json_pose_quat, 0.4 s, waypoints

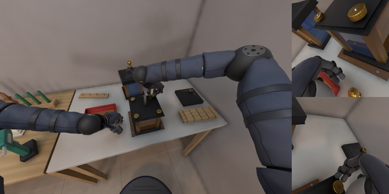R 561 -41 179, 0 0 -100, 76 -65 0, 31, tips 15 23 124, 24 70 125, 6 70 125, -10 40 66, -21 39 60. L 411 161 77, 0 0 -100, -97 26 0, 40, tips 15 -19 124, 24 -74 125, 6 -74 125, -10 -40 66, -21 -39 60. Base. Head 0 45. Camera 132 0 589, 71 0 -70, 0 -100 0
{"right": {"position": [0.561, -0.041, 0.179], "rotation": [0.001, -0.908, -0.420, 0.000], "gripper": 0.031, "thumb": [0.015, 0.023, 0.124], "index": [0.024, 0.070, 0.125], "middle": [0.006, 0.070, 0.125], "ring": [-0.010, 0.040, 0.066], "little": [-0.021, 0.039, 0.060]}, "left": {"position": [0.411, 0.161, 0.077], "rotation": [0.002, -0.609, 0.793, 0.000], "gripper": 0.040, "thumb": [0.015, -0.019, 0.124], "index": [0.024, -0.074, 0.125], "middle": [0.006, -0.074, 0.125], "ring": [-0.010, -0.040, 0.066], "little": [-0.021, -0.039, 0.060]}, "base": [0.000, 0.000, 0.000], "head": [0.001, 0.782]}

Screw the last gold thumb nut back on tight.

{"right": {"rotation": [0.002, -0.656, -0.754, -0.001], "thumb": [0.015, 0.024, 0.124], "index": [0.023, 0.069, 0.125]}, "left": {"position": [0.412, 0.162, 0.077], "rotation": [0.004, -0.608, 0.794, 0.001], "gripper": 0.039, "thumb": [0.015, -0.020, 0.124]}, "head": [0.008, 0.793]}
